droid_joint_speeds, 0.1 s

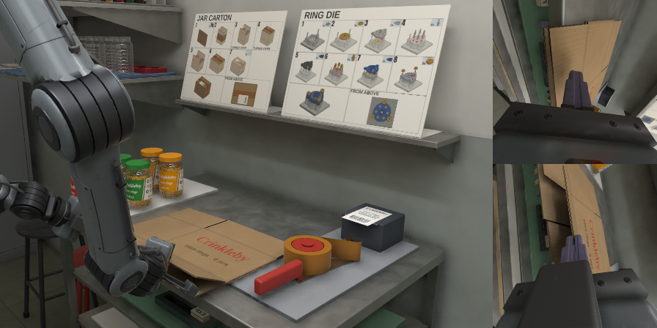R joints 17 34 -91 60 34 22 -21, 390 -140 58, 63 69 -36, 46 4 89, 3. L joints 11 21 -90 67 52 -28 -38, 380 108 42, 82 -6 -57, 57 -5 82, 0. Torso joints 727. Base. Camera -104 -958 525, 64 72 -26, 75 -66 1

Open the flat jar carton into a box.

[-0.18, 0.10, -0.02, 0.26, 0.18, -0.16, -0.11, 1.00, -0.09, 0.45, -0.07, 0.13, 0.08, 0.21, 0.28, 1.00, -0.004, 0.000, 0.000, 0.00]
